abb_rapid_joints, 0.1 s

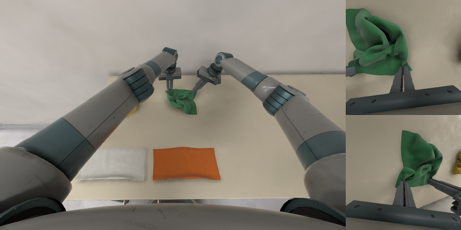R joints 63 23 -67 54 84 -67 28, 780 -141 833, 11 43 -90, 8 90 44, 2. L joints 71 -12 -65 12 55 -74 31, 794 20 814, 7 1 -100, -12 99 0, 5. Torso joints 776. Base. Head 0 55. Camera 129 -1 1490, 57 0 -82, 0 -100 0
T_ROB_R: MoveAbsJ [62.7,22.9,-67.0,54.2,83.8,-67.2,28.2], vmax, fine, tool0;
T_ROB_R: g_MoveTo 2.5;
T_ROB_L: MoveAbsJ [70.5,-11.9,-64.9,12.3,55.5,-73.9,31.2], vmax, fine, tool0;
T_ROB_L: g_MoveTo 5.3;
Set_torso [775.9];
Set_base [0.0,0.0,0.0];
Set_head [0.0,55.0];

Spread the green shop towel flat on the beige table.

T_ROB_R: MoveAbsJ [62.8,22.9,-67.0,54.1,83.9,-67.3,28.1], vmax, fine, tool0;
T_ROB_R: g_MoveTo 0.0;
T_ROB_L: MoveAbsJ [70.8,-13.0,-64.7,9.9,55.6,-72.8,30.2], vmax, fine, tool0;
T_ROB_L: g_MoveTo 6.8;
Set_base [0.1,0.0,0.0];
